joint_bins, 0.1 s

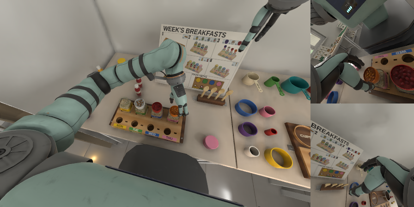R joints 134 65 -97 112 -127 113 -112, 488 -170 1145, 0 0 -100, 81 -58 0, 63, tips 12 1 105, 18 77 106, 3 77 105. L joints 68 28 -47 105 137 -113 -18, 348 -11 938, 0 0 -100, 77 63 0, 54, tips 13 -6 105, 18 -72 106, 3 -73 105. Torso joints 219. Base. Head 13 52. Camera 144 16 1324, 47 14 -87, 22 -97 -4

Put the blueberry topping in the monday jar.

128 128 128 128 128 128 128 199 128 128 128 128 128 128 128 128 128 137 136 132 131 134 132 138 174 128 128 128 128 128 128 128 128 128 128 128 128 128 128 128
